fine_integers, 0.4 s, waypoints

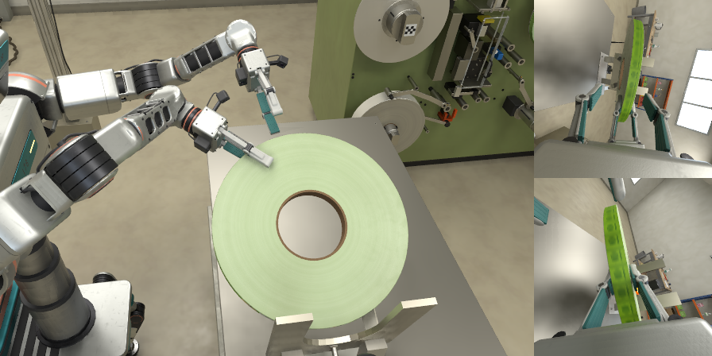R 691 -109 1317, 79 -53 -31, 1 -49 87, 30. L 736 13 1349, 21 -89 -40, -4 -42 91, 88. Camera 562 -918 2045, 12 71 -69, 99 -15 2
69068,-10893,131675,19160,5631,9294,2975,73631,1331,134863,19911,1025,2395,8793

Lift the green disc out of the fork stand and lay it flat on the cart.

68807,-8781,129888,18460,5880,9385,1978,74139,1325,134572,20083,1654,2666,8793
